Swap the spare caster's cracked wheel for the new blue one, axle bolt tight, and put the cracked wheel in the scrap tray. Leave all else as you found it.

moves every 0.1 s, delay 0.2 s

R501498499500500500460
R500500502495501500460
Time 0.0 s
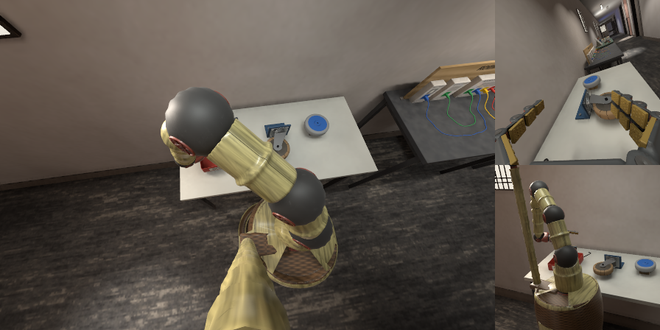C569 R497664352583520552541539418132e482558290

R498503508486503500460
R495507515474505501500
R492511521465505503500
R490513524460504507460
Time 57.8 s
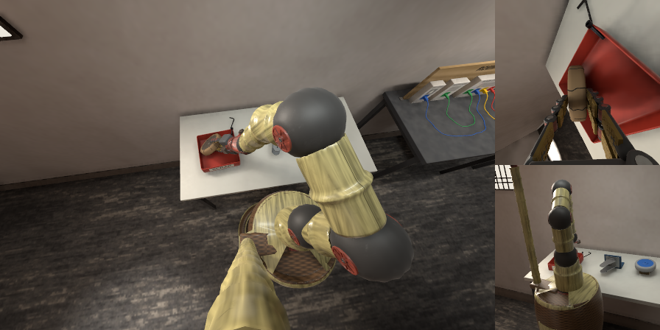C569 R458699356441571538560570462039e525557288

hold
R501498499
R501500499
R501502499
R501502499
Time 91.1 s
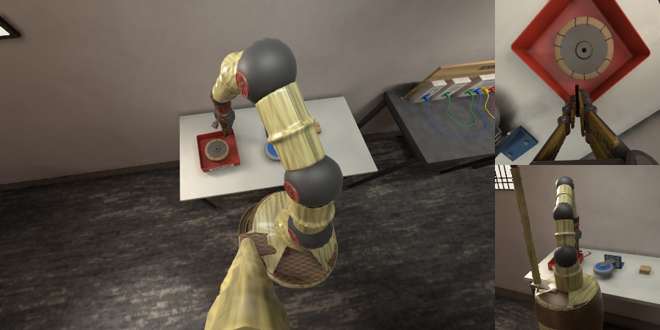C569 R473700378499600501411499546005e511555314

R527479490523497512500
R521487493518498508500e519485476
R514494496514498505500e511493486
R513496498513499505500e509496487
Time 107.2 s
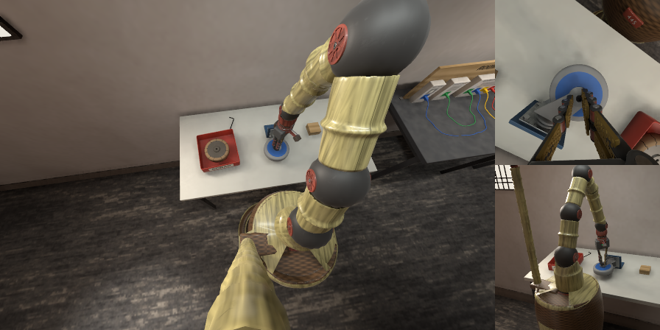C569 R541701358500600498428499431019e544539310

R501498485
R513497480
R520498479
R522499474
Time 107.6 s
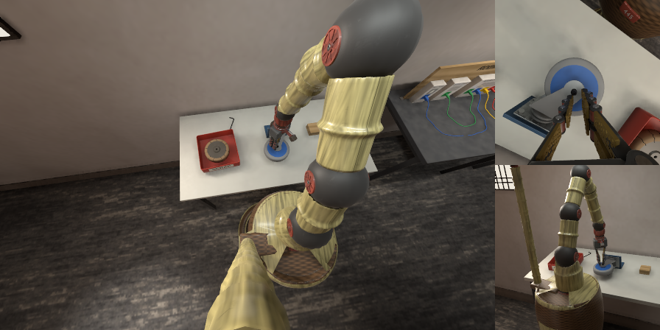C569 R538701357500600500428500431018e542539309

R518499485
R512499500
R500499515
R489499520
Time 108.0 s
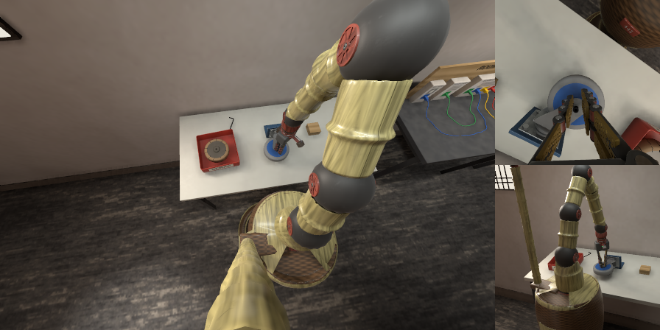C569 R545701352500600501428500431018e545537306

R482499523
R481498521
R484499510
R489498498
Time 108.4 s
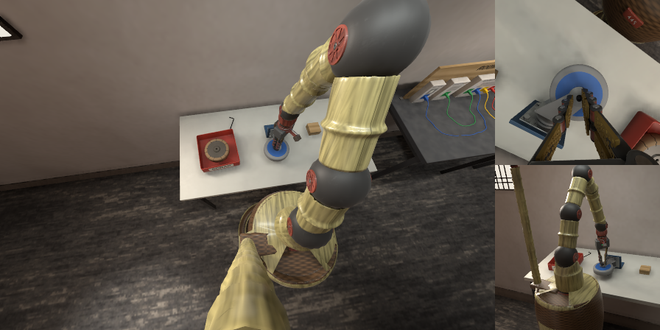C569 R541701358500600498428499431019e544539310

R501498485
R512497479
R520498478
R522500475
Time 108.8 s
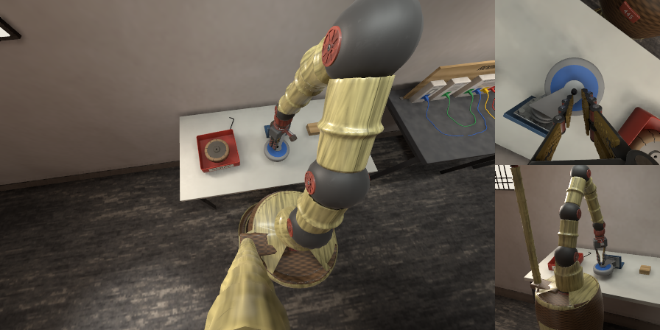C569 R538701357500600500428500431018e542539308

R518501484
R512500501
R500499514
R489499519
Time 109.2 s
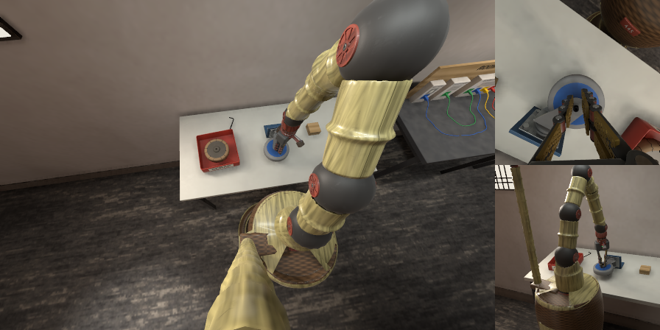C569 R545701352500600501428500431018e545537306

R482500522
R482499521
R487498511
R493500501
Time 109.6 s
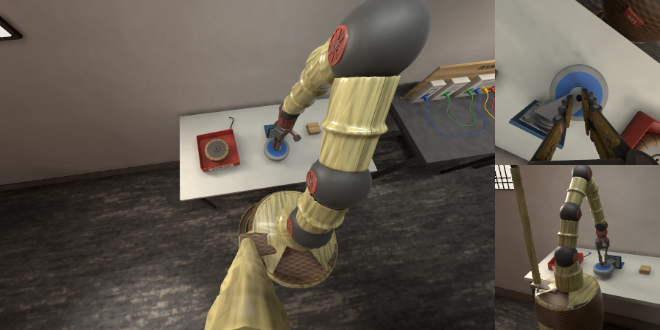C569 R541701358500600499428499431018e544539310

R503499491
R510498486
R514497485
R514498486
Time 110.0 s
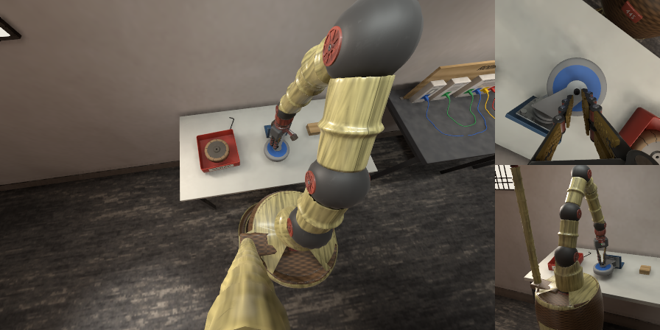C569 R539701358500600499428500431018e543539309

R509499491
hold
hold
hold
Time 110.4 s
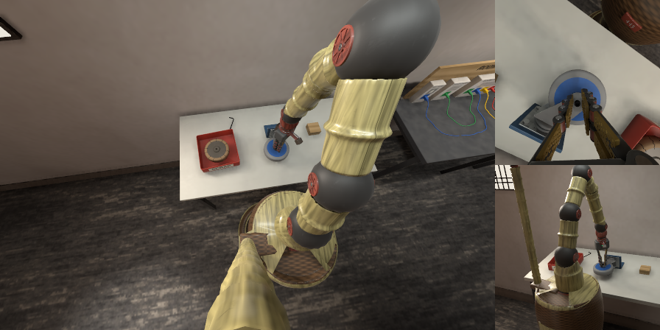C569 R543701354500600500428500431018e545538307

hold
R503498496
R505498494
R508498495
